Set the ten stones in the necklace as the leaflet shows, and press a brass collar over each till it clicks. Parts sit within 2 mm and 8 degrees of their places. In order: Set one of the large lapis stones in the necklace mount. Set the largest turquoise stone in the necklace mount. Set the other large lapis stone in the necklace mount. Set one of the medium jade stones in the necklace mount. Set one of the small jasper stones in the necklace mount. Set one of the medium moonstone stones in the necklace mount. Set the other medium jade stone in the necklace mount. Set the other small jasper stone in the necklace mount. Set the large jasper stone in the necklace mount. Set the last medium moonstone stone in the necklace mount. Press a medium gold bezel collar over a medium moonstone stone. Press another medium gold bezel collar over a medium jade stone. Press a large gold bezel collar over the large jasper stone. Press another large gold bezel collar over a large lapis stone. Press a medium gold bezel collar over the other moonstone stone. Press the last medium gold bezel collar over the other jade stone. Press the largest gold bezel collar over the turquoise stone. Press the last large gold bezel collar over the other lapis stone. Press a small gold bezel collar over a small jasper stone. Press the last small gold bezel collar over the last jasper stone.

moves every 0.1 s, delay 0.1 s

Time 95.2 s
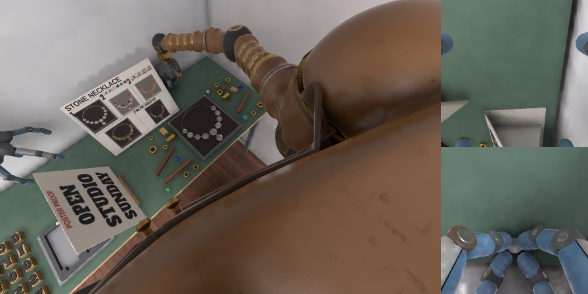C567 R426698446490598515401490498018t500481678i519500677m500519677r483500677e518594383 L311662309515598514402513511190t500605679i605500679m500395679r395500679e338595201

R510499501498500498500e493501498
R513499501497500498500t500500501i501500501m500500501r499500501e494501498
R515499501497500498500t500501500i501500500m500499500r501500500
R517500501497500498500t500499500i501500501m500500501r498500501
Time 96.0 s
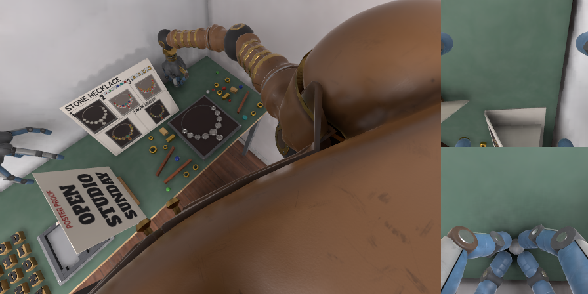C567 R436699447496600506400496499019t500481679i520500679m500519679r481500679e519594383 L311662309515598514402513511190t500605679i605500679m500395679r395500679e338595201

R516500500497500498500
R515500501498500498500
R514500500498500499500
R512500500
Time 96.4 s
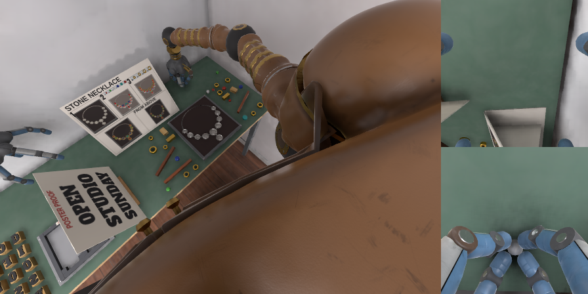C567 R443699447500600501400500499019t500481679i519500679m500519679r481500679e521594383 L311662309515598514402513511190t500605679i605500679m500395679r395500679e338595201

R509499500t500496500i504500500m500504500r496500500
Rt500495500
Ri503500500
Rt500499500
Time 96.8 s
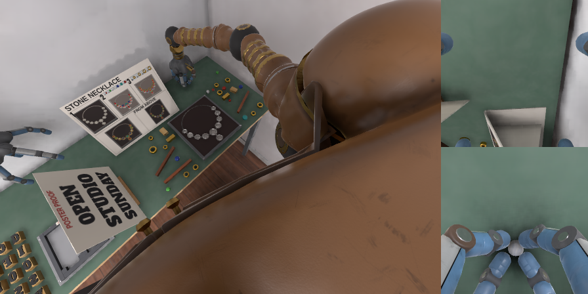C567 R446699447500600500400500499024t500478679i522500679m500521679r479500678e523594384 L311662309515598514401513511190t500605679i605500679m500395679r395500679e338595201

R501497499
R502494499
R502489499
R501484499e497490502
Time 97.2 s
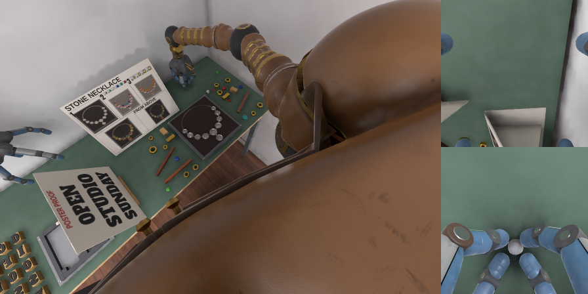C567 R446698447500600500400500499026t500477678i523500679m500523679r477500679e524594384 L311662309515598514402513511190t500605679i605500679m500395679r395500679e338595201

R501480500
R501479500
R501482499
R502487499
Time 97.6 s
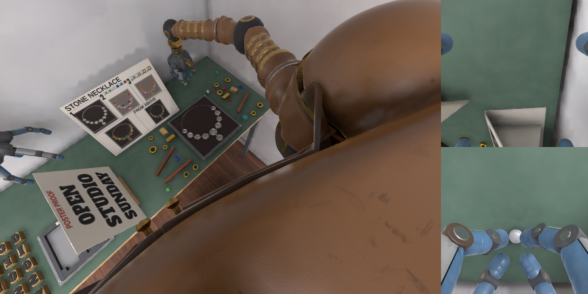C567 R446690447500600500400500499026t500477678i523500679m500523679r477500679e526589386 L311662309515598514402513511190t500605679i605500679m500395679r395500679e338595201

R502492499
hold
hold
hold
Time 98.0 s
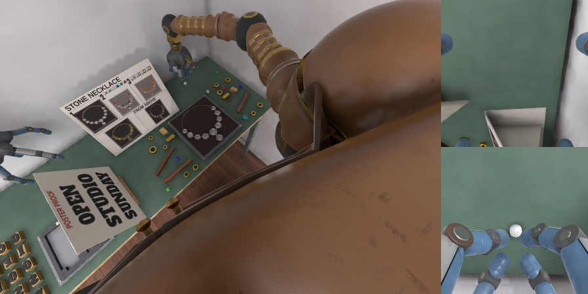C567 R446687447500600500400500499026t500477678i523500679m500523679r477500679e528587387 L311662309515598514402513511190t500605679i605500679m500395679r395500679e338595201

R507499496t500504500i495500500m500495500r505500500
R514497493
R523493490t500504500i495500500m500495500r505500500
R530490487t500504500i495500500m500495500r505500500e531492504
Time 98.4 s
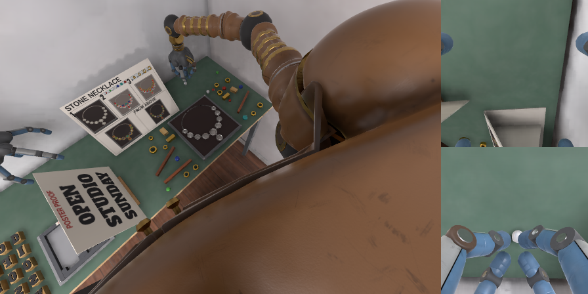C567 R449686446500600500400500499020t500480679i520500679m500520679r480500679e532587387 L311662309515598514402514511190t500605679i605500679m500395679r395500679e339595201

R535491485t500504500i495500500m500495500r505500500
R538494483t500504500i495500500m500494500r505500500
R541500481t500504501i494500500m500494500r506500500
R541504481t500504501i494500500m500494500r506500500e537500496
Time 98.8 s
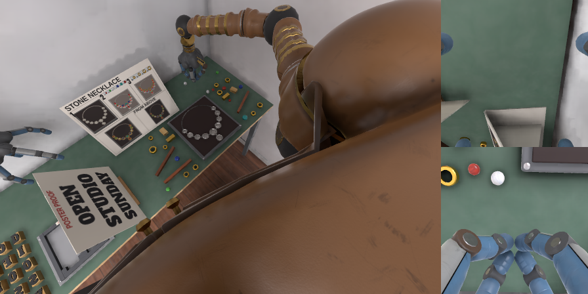C567 R463683439500600501400500499010t500485679i514500679m500514679r486500679e551583388 L311662309515598514402513511190t500605679i605500679m500395679r395500679e338595201

R536506483t500505500i494500499m500493499r506500499e531499495
R529506485t500507499i493500499r506500499
R520505488t500504498i494500497m500494497r506500497
R512503492t500506496i490500495m500490495r510500495
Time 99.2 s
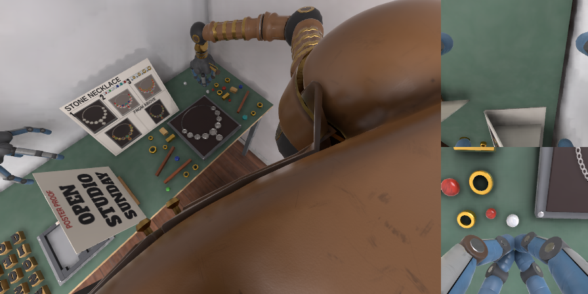C567 R479685432500600501400500499004t500488681i512500681m500512681r488500681e568583385 L311661309515598514401513511190t500605679i605500679m500395679r395500679e338595201

R506501496t500507496r510500495
Rt500507497m500490495
hold
hold
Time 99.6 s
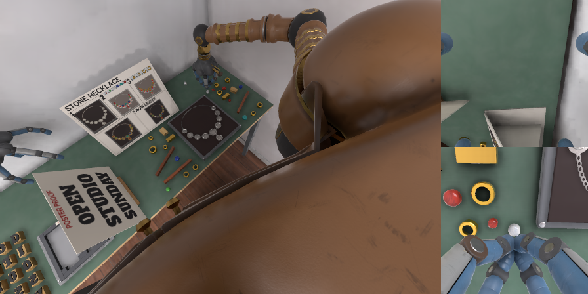C567 R482686430500600500400500499003t500489680i511500681m500511681r489500681e571584384 L311662309515598514401513511190t500605679i605500679m500395679r395500679e338595201

R509499501
R518498504
R530495508i491499495m501491495r509499495e516495496
R539492510t500506496e523491494
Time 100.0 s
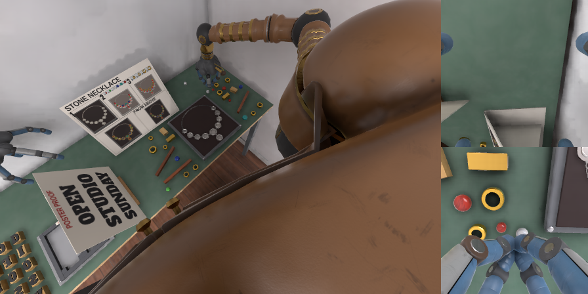C567 R487686431500600500400500499003t500489680i511500681m500511681r489500681e574584383 L311662309515598514402513511190t500605679i605500679m500395679r395500679e338595201

R542496511r508499495
R538501510500500500500i492499495
R528503507t500506497r508500496
R517503504m500492496
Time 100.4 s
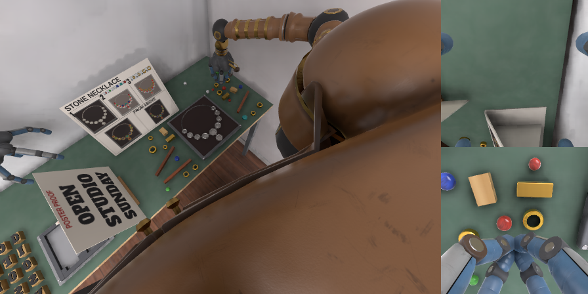C567 R504685436500600500400500499003t500488680i511499680m500511681r489499680e585581379 L310661309515598514401513511190t500605679i605500679m500395679r395500679e338595201

R508502501t500505497i492499496
hold
Rr508500496
hold
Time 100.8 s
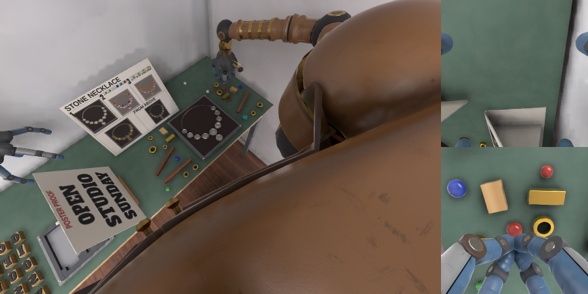C567 R507686437500600500400500499003t500488680i511499680m500511681r489499681e588582378 L311662309515598514401513511190t500605679i605500679m500395679r395500679e338595201

Rr507500496
Rm500493496
hold
R500499499t500505497i493499496
Rm501493496
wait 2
R500505499
R500511499t500505497r506500496
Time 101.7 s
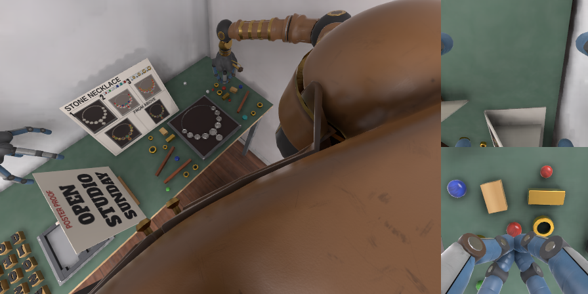C567 R507686437500600500400500499003t500488680i511499680m500511680r489499680e588582378 L310661309515598514401513511190t500605679i605500679m500395679r395500679e338595201

R500514499m500494496e492507502
R500515499
R501513499
R501510499501500500500t500504497i494499496
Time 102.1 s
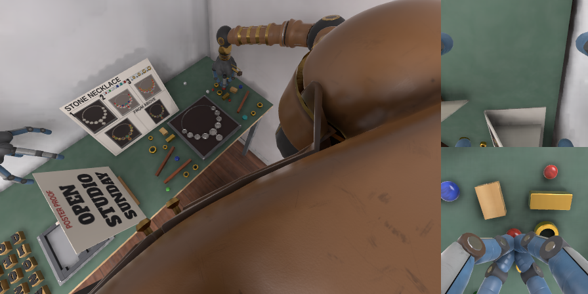C567 R507693437500600500400500499004t500488679i511499680m500511680r489499680e586585378 L310662309515598514401513511190t500605679i605500679m500395679r395500679e338595201

R500507499
R500505499
hold
hold
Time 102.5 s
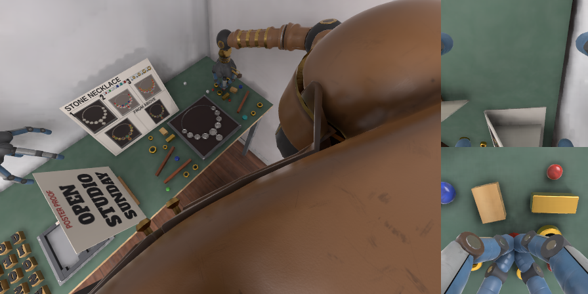C567 R507696437500600500400500499004t500487679i511499679m500511680r489499680e585587378 L311661309515598514401513511190t500605679i605500679m500395679r395500679e338595201

R499501499m501494497
R498501500i494500497
R496501501m501495497r505500497
R495501502t500504498
R496501501i495501497
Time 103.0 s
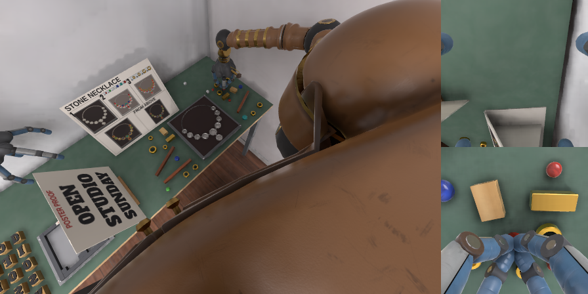C567 R506696437500600500400500499004t500487679i511498679m501510679r489499679e584588379 L310662309515598514401513511190t500605679i605500679m500395679r395500679e338595202

R497500501
R498497500
R499493500t500503498m500496498r504501498
R500486499t500499499i500500499m500500499r499501499
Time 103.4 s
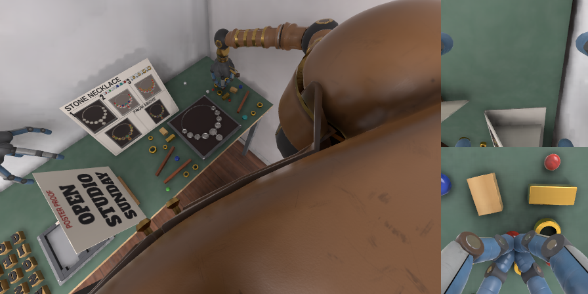C567 R505696438500600500400500499004t500487679i511499679m501511679r489499679e583588379 L310662309515598514401513511190t500605679i605500679m500395679r395500679e338595201

R501481499t500492500i509500500m500509500r491500500e499489503
R501480499t500487500i515500500m500515500r485500500e498487504
R501481499i513500500m500513500
R501484499t500495500i507500500r492501500
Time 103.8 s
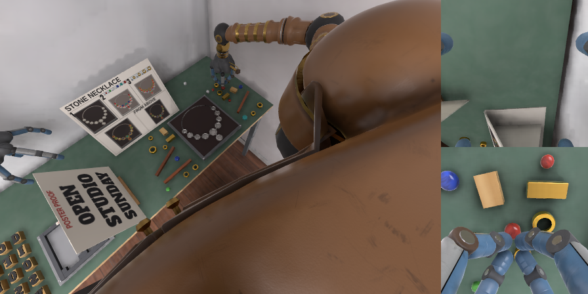C567 R504689438500600501400500499018t500480679i518499679m501518679r482499679e584583379 L311662309515598514401513511190t500605679i605500679m500395679r395500679e338595201

R500489499i502501500m500502500r498501500
R500494499t500501500i500501500
Rt500502500i499501500r501500500
Rm500499500
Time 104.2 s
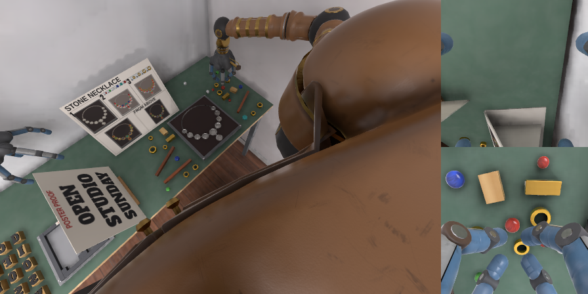C567 R504684438500600500400500499031t500474679i525499679m501525679r475500679e586581379 L311662309515598514401513511190t500605679i605500679m500395679r395500679e338595201

Ri499500500r501500500
R501499499t500502500i498500500m500498500r502500500
R507499500t500504500i496500500m500495500r504500500
R515498501t500505500i495500500r505500500
R524496501t500505500i495500500m499494500r505500500
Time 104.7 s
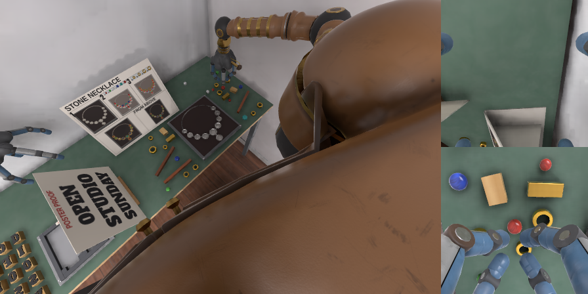C567 R507684438500600500400500499023t500479679i522500679m501522679r478500679e587581379 L311662309515598514401513511190t500605679i605500679m500395679r395500679e338595201

R531494501t500505500i495500500m499494500r505500500
R536497502t500505500i495500500m500494500r505500500e519495491
R538503502t500505500i495500500m500494500r506500500
R536506502t500505500i494500500m500494500r506500500
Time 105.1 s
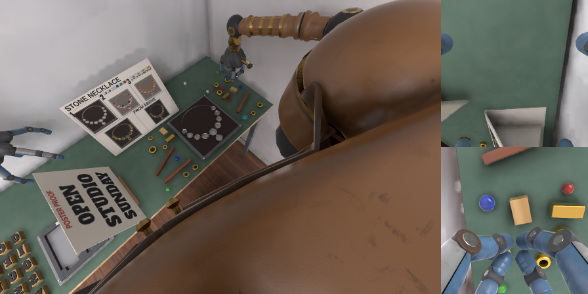C567 R519683439500600501400500499012t500485679i517500679m500516679r483500679e595579375 L311661309515598514401513511190t500605679i605500679m500395679r395500679e338595201

R532507501t500505500i494500499m500494499r506500499
R523505500t500505500i494500499m500493499r507500499
R515503500t500506500i493500499r507500499
R507501499t500504499i495500499m500496499r505500499
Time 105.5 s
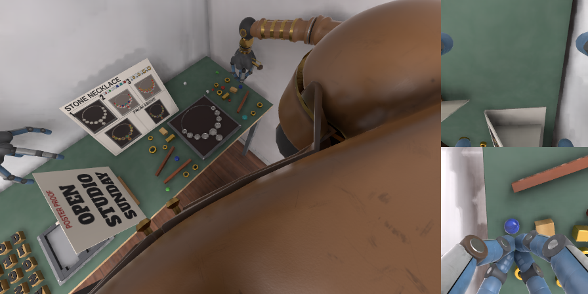C567 R532686440500600500400500499003t500489680i513500680m500511680r487500680e603580370 L310661309515598514401513511190t500605679i605500679m500395679r395500679e337595201

Rt500507496i491500495m500490495r509500495
Rt500507496i491500495m500490495r509500495
Ri491500495m500490495r510500495
R500500499t500507497
R500505499r509500495e494501504
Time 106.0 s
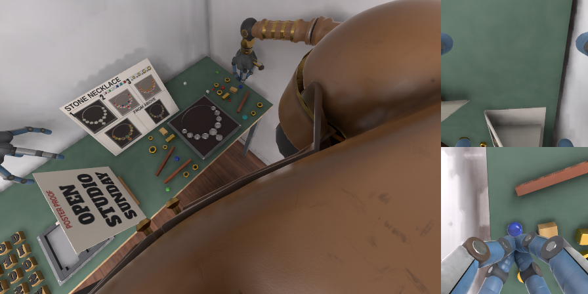C567 R534686440500600500400500499001t500490680i512500681m500511681r488500681e604581369 L310662309515598514401513511190t500605679i605500679m500395679r395500679e338595201

R500510499t500506497
R500513499
R500515499i492500496
R500513498m501491495
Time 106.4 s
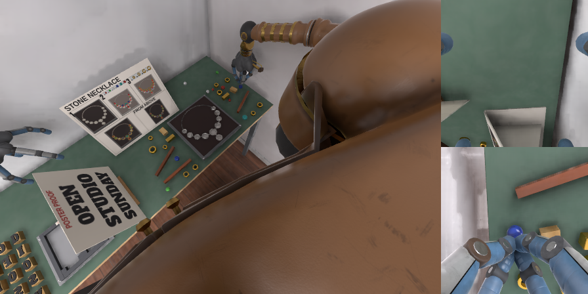C567 R534689440500600500400500499000t500491680i512500681m500511681r488501681e602582370 L310661309515598514401513511190t500605679i605500679m500395679r395500679e338594201

R500511498
R500507499r508501496
R500504499
Rt500505496m500492495
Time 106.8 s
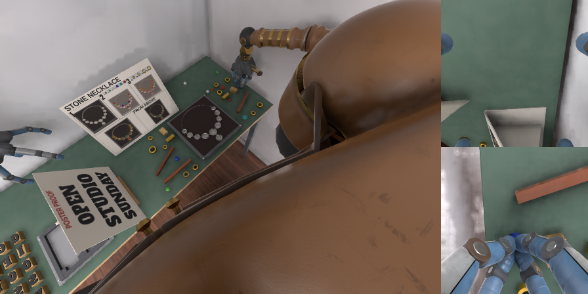C567 R534695440500600500400500499000t500491680i512500681m500510681r488501681e601586370 L310661309515598514401513511190t500605679i605500679m500395679r395500679e338594201

Ri492500496
R501502497i493500496
R502502494
R503501492t500505497m500493496r507500496
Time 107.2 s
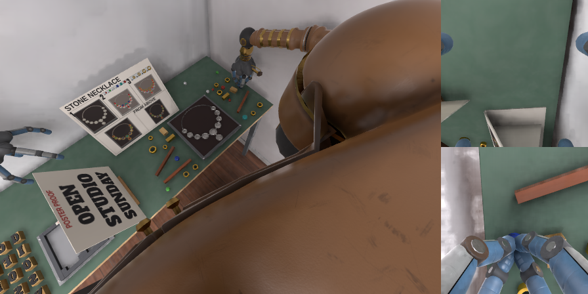C567 R534696440500600500400500499000t500490680i512500680m500510680r488501681e602586370 L310661309515598514401513511190t500605679i605500679m500395679r395500679e338595202

R503500492m500492497
R503500492499500500500
R503499493
R502497495t500506498m500492497r508500496e498497502
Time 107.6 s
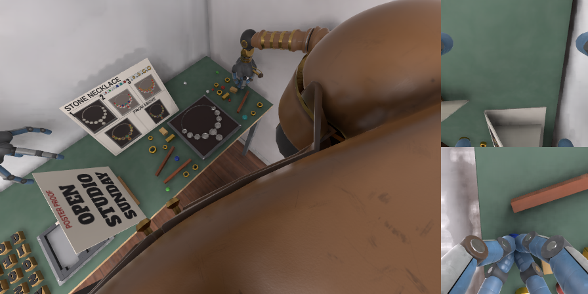C567 R535696437500600500400500499001t500490679i512500680m500510681r488500681e604586368 L310661309515598514401513511190t500605679i605500679m500395679r395500679e338595201

R501493498e498494503
R500486499t500501498i497500497m500497497r504500497
R500481499t500493499i505500498m500506498r495500498
R500479499t500485501i510500499m500512498r490500499
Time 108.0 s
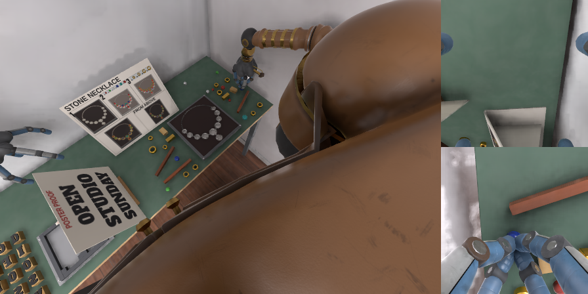C567 R535693436500600500400500499001t500490680i513500680m500510681r488500681e605583368 L310661309515598514401513511190t500605679i605500679m500395679r395500679e338595201

R500480499t500489500m500512499r491500499
R500484499r493500500
R500489499i503500500
R501494499
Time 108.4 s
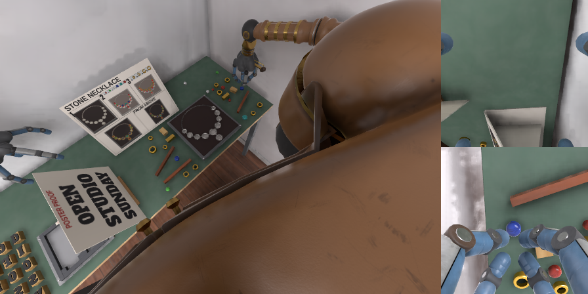C567 R535685436500600500400500499024t500477679i522500679m500521679r479500679e606579368 L310661309515598514401513511190t500605679i605500679m500395679r395500679e338594201

hold
hold
hold
R497497492e498497502
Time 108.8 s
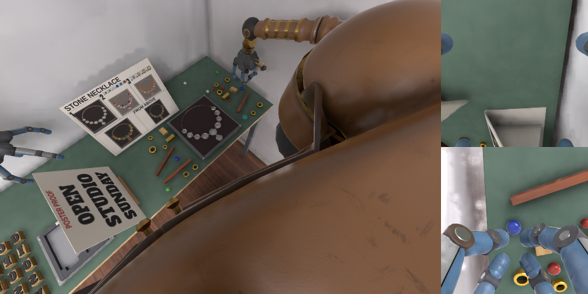C567 R535684436500600500400500499026t500477679i523500679m500523679r477500679e607579367 L310661309515598514401513511190t500605679i605500679m500395679r395500679e338594201

R493495484e501495500
R489493475e504494498
R488492471
R490493476500500500500
